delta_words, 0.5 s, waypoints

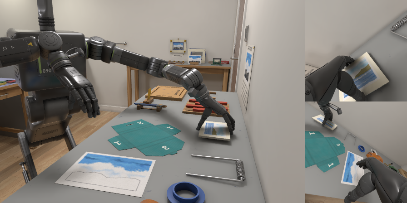R -223 225 668, 0 100 0, 86 0 -51, 96, tips 15 -12 123, 21 106 124, 4 106 125, -13 107 122, -28 104 102. L 248 359 808, 0 100 0, -96 0 29, 96, tips 15 15 122, 21 -111 121, 4 -110 123, -13 -110 120, -28 -103 103. Base. Camera 1177, 0 29 96, 100 0 0

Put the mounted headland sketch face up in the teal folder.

R right 0t500500500i500500500r500500500l500500500 L left 34 up 70 near 3 tipaway 0t500485504i500507503m500505501r500504501l500499500
